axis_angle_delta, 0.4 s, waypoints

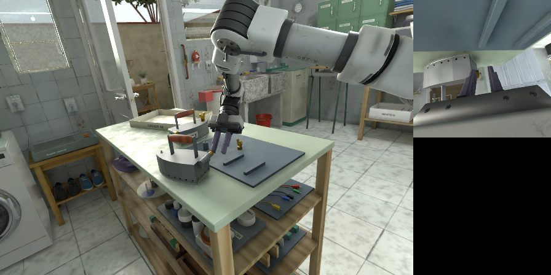R 715 4 73, -14 74 -66, -98 -19 0, 26. Base. Camera 313 513 365, 62 -70 -35, -77 -62 -11

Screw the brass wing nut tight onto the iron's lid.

position: 0.6 -2.9 1.7; rotation: -0.27 0.35 -0.89 22.2; gripper: 2.2
base: 0.0 0.0 0.0
